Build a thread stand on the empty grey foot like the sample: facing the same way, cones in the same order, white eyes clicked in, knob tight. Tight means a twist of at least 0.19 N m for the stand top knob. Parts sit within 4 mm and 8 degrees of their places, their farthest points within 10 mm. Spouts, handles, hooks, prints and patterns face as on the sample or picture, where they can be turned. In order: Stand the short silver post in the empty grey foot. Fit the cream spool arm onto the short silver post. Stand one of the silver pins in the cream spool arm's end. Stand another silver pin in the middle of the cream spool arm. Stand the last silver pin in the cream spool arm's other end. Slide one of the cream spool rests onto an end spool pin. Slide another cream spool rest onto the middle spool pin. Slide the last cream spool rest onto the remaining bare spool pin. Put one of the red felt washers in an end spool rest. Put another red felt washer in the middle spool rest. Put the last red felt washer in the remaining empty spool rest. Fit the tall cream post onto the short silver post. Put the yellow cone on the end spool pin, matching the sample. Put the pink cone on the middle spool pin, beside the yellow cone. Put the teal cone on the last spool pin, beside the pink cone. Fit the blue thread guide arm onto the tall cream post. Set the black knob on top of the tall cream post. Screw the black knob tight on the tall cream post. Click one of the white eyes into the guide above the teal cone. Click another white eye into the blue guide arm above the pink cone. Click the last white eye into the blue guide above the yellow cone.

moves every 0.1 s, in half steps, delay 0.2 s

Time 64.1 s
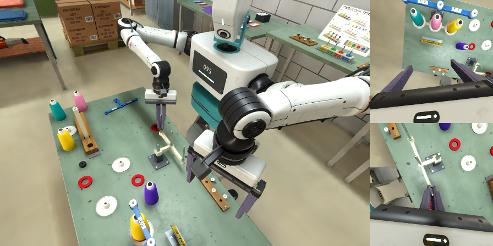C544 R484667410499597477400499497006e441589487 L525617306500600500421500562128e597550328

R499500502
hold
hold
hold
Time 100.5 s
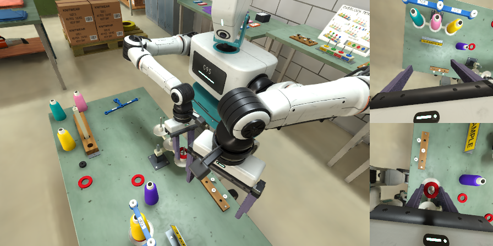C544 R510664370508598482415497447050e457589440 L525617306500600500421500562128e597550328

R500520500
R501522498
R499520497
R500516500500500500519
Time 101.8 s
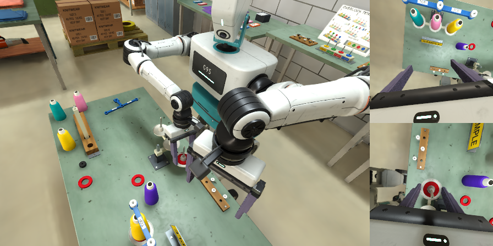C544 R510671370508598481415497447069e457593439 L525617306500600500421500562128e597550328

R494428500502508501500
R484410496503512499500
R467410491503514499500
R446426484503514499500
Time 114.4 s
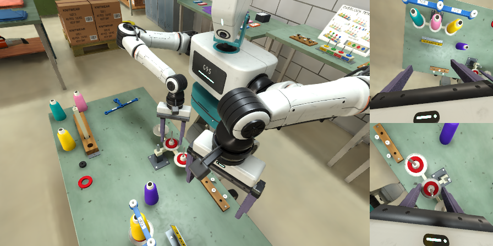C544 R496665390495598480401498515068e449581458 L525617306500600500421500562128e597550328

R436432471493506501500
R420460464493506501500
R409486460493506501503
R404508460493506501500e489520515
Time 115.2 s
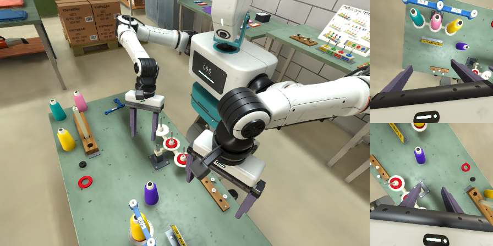C544 R465651376492595470403499523068e445582467 L525617306500600500421500562128e597550328

R412542461492506503500
R414544462490506502500
R414546462490506502500
R414548462492506503500
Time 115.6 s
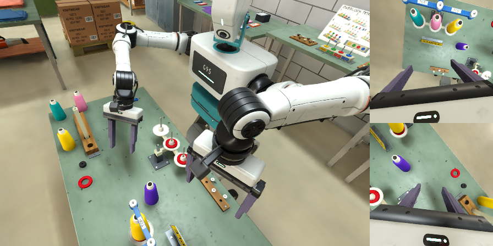C544 R446659367490593466404499527071e444591465 L525617306500600500421500562128e597550328

R417548461492506503500
R419550462492506503500
R420554462492506503500
R428558465492506503500
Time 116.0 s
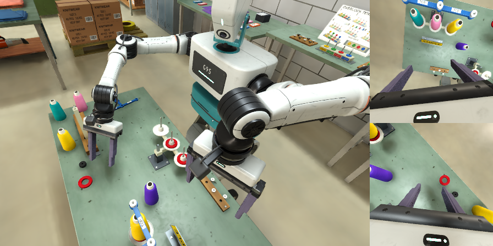C544 R427670359487591461405500531071e446600458 L525617306500600500421500562128e597550328

R437558469492506503500
R459548479
R481536488495502502500
R494518493
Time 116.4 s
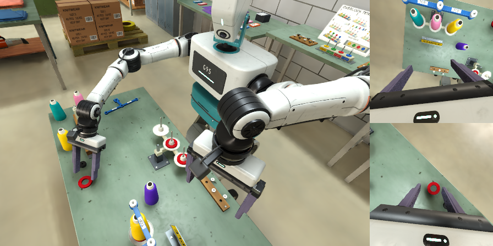C544 R412683353484589458406500535071e451611449 L525617306500600500421500562128e597550328

hold
hold
hold
hold
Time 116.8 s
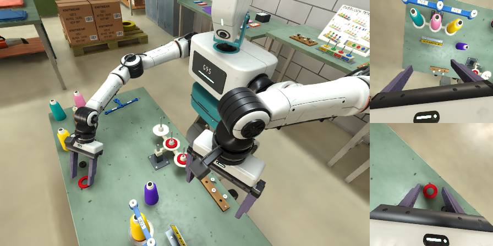C544 R410686351483588456407500536071e451612449 L525617306500600500421500562128e597550328

R503510499
R503522499
R503526499
R502524501
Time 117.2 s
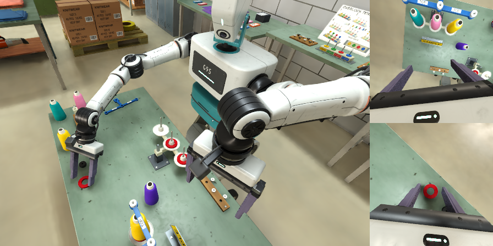C544 R411688351483588456407500536071e452613448 L525617306500600500421500562128e597550328

R500514500
hold
hold
R500500500500500500481
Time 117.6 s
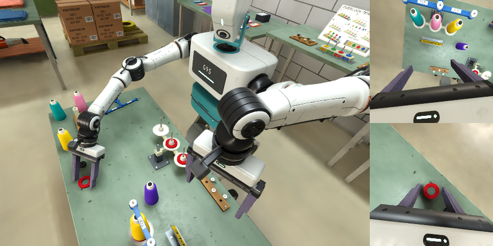C544 R411691351483588456407500536071e453615447 L525617306500600500421500562128e597550328

hold
hold
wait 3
R500500500500500500497
hold
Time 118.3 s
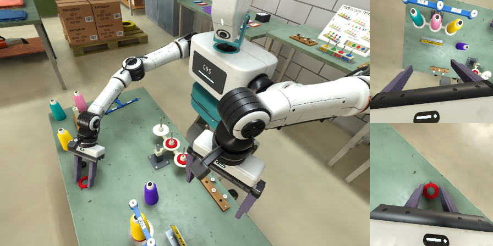C544 R411691351483588456407500536052e453615447 L525617306500600500421500562128e597550328

hold
hold
R504480502500498500500
R510458506500492500500
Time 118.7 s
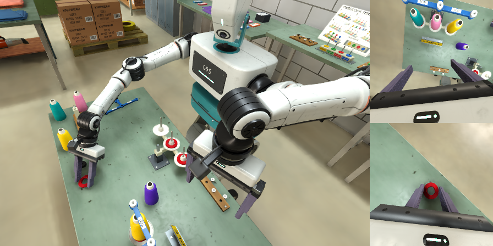C544 R411691351483588456407500536050e453615447 L525617306500600500421500562128e597550328

R528438522500484500500
R549432538500478500500
R562430548500476500500
R569436553501474498500e472452577
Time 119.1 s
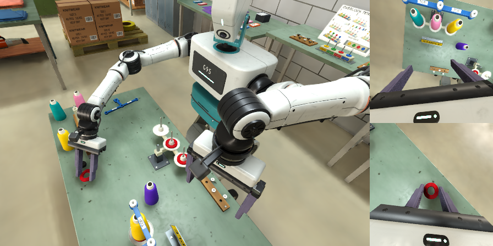C544 R417679356487588454403500526050e446608458 L525617306500600500421500562128e597550328

R573442554501474498500e480458574
R576446558503474499500
R576448558501474498500
R576452558501472498500
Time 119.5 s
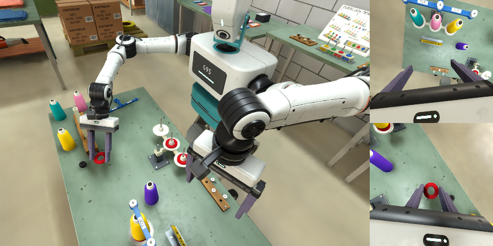C544 R432666368496588453400499507050e441599474 L525616306500600500421500562128e597550328

R576452558501472498500
R579452559501474498500
R579454561501474498500
R579456561503474499500
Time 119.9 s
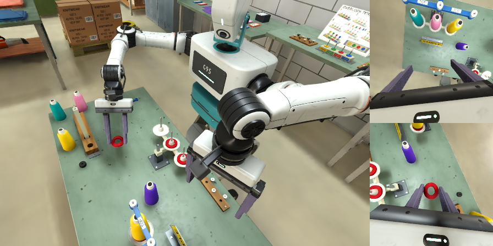C544 R448655381505588453401499487050e440594488 L525617306500600500421500562128e597550328

R579458561503474499500e507478546
R580460562501474498500e509480547
R581464564501474498500e509486545
R583472565501472498500e509492545
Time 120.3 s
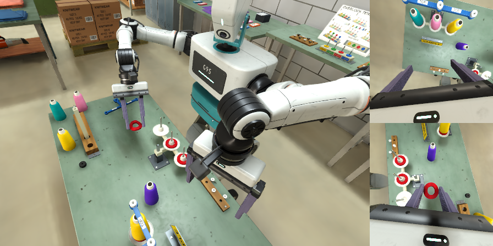C544 R465646394513588455405499469050e442590499 L525617306500600500421500562128e597550328

R581494564501472498500
R576514558501476498500
R549542538501482498500
R522562516501488498500
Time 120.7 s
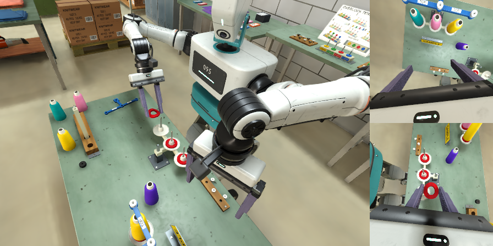C544 R482644408522588458413498451050e444590508 L525617306500600500421500562128e597550328

R507570505
R502566501500498500500
R500554500e499516497
R500538500e499512497
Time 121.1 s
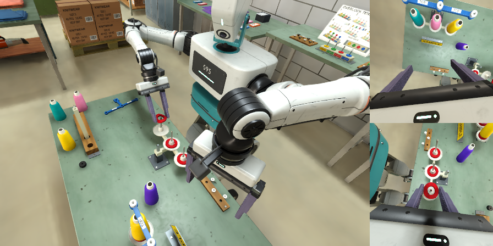C544 R485658410525588459415499447050e443598509 L525617306500600500421500562128e597550328

R498520499e500510496
Re500500500
R500500500
hold
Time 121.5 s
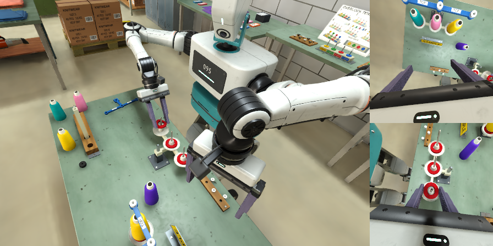C544 R485664410525588459416499447050e443599508 L525617306500600500421500562128e597550328

hold
hold
R500506500502500501500
R500512500504500502500
R500514500
